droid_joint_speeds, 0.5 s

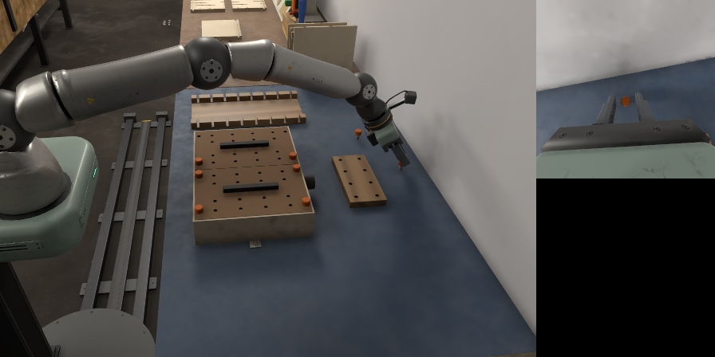R joints -13 76 -6 37 -12 34 29, 880 121 804, 58 -8 -81, -13 -99 0, 34. Torso joints 482. Base. Camera 402 -780 1458, 12 79 -60, 99 -14 1

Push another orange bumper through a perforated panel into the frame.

[0.00, 0.03, 0.00, -0.02, 0.00, -0.01, 0.01, 0.69, 0.000, 0.000, 0.000, 0.000]
